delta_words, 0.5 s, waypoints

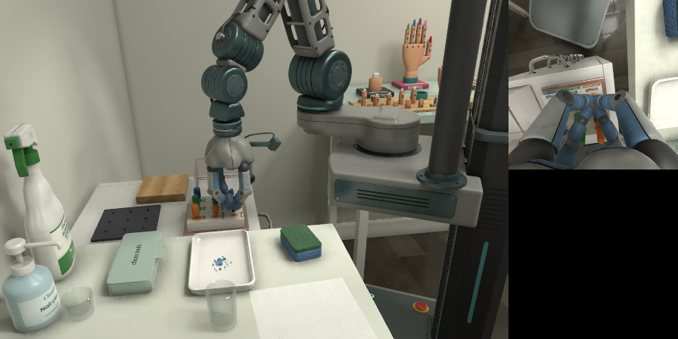R -65 418 794, 0 100 0, -76 0 -65, 3, tips 0 -12 156, 11 0 157, 0 11 157, -11 0 157. Base. Camera 485, -2 40 92, 100 4 0

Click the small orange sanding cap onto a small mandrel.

R right 1 down 16 near 1 close 3t500527481i460500465m499458463r541500464 B500500500
